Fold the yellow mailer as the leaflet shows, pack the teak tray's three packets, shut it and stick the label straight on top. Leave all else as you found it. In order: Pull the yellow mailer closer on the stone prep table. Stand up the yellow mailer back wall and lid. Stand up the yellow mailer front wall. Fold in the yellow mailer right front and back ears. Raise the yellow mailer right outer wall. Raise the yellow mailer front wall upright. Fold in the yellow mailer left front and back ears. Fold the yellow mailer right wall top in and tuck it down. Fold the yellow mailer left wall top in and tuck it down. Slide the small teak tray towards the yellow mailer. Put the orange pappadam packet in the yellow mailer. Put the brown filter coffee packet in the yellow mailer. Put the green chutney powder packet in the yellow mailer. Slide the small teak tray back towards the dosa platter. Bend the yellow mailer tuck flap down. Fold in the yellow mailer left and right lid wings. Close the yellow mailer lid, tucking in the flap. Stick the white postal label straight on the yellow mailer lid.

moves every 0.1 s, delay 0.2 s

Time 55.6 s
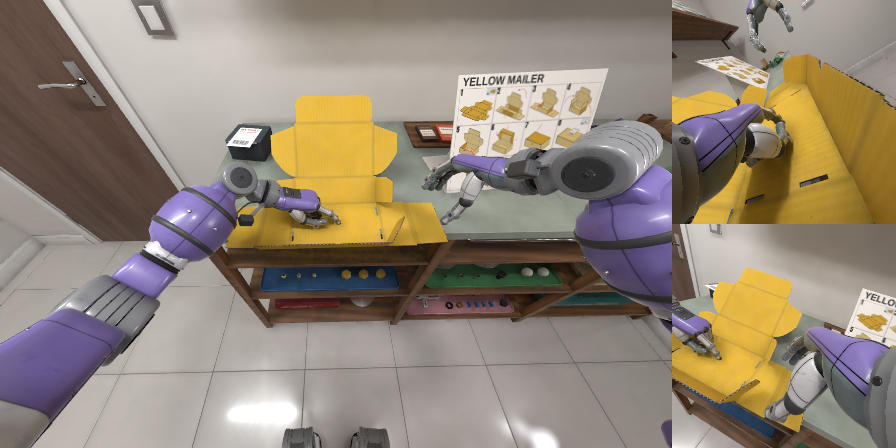C550 R551579331465594504488491599074t515502624i521591625m504592625r487592622e608571250 L485615345523597505405524479000t532422595i529390621m505460564r490462559e419581275 E500550

Rt527516501i501512498m500508501r500503500
Rt551542490i503531488m500524500r499515498
Rt553566471i504540479m500546489r497535490
Rt524577455i504535478m500549478r496542482
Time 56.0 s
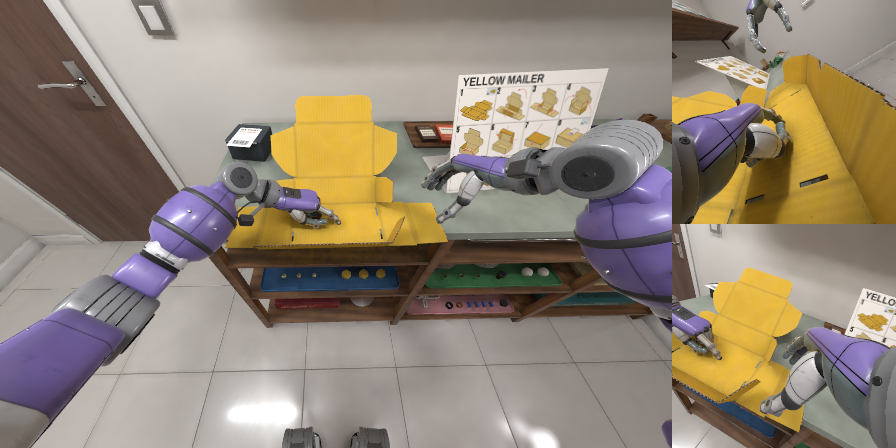C550 R551579331465594504488491599071t543517625i522605622m504602627r487597621e608571250 L485615345523597505405524479000t532422595i529390621m505460564r490462559e419581275 E500550

Rt489564459i503521483m500533479 Li500517505
Rt481536477i501510490r498514490
Rt490513491m500506494r499509491
Rt493504498i500502498
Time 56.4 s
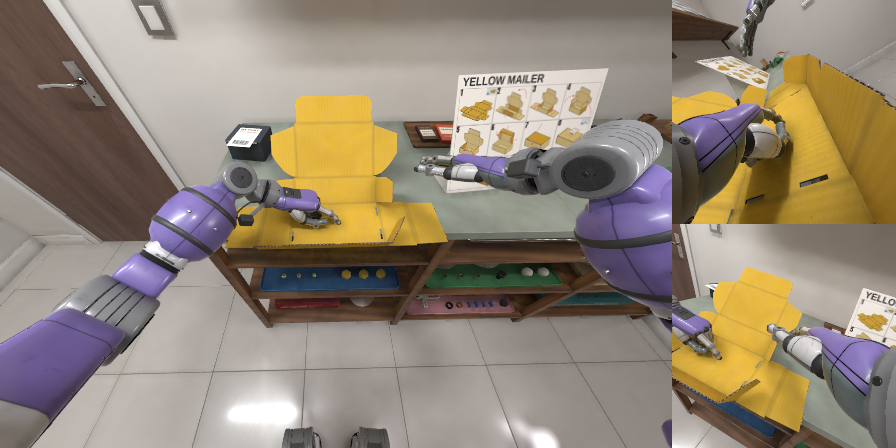C550 R551579331465594504488491599031t562599577i527641599m504650605r483639604e608571250 L485615345523597505405524479000t532422595i529390621m505460564r490462559e419581275 E500550

R503506495502497499500t496502499
R510518482506492497500t496502499
R515527472510487496500
R517531468511485495500
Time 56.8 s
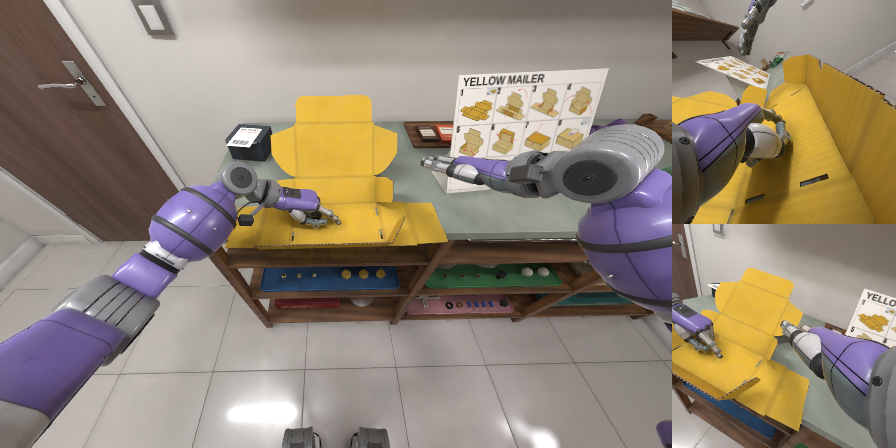C550 R553582328467594506483488598030t556603575i527643597m504654602r482645597e611571244 L485615345524597505405524479000t532422595i529390621m505460564r490462559e420580275 E500550

R517531469511485495500
R516530471511485495500
R516529473510485495500
R516530473510485495500
